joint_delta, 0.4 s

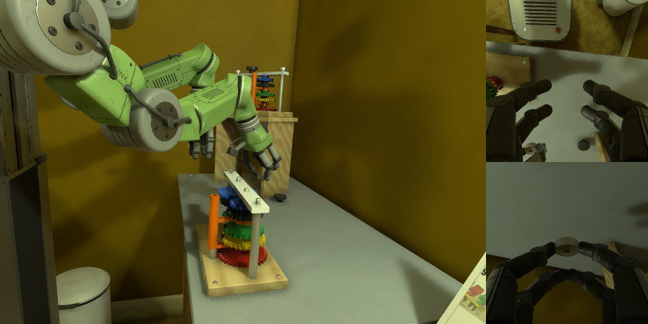R joints -44 -17 59 67 19 -96 -41, 479 124 151, 46 20 -86, -38 92 1, 22, tips 18 -19 146, 18 20 146, -18 6 142, -18 -6 142. L joints 0 -68 84 99 65 -153 -25, 299 198 195, 0 0 -100, 0 100 0, 38, tips 19 27 146, 18 -27 147, -18 -27 147, -18 27 146. Torso joints 781. Base. Camera 146 -605 335, 33 92 -20, 94 -33 5

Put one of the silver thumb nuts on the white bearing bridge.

R492347565641462335798485t500512495i500481493m500496498r500504498 L499506490503495504497500i500500500m500500500r500499500 T503 B500500500
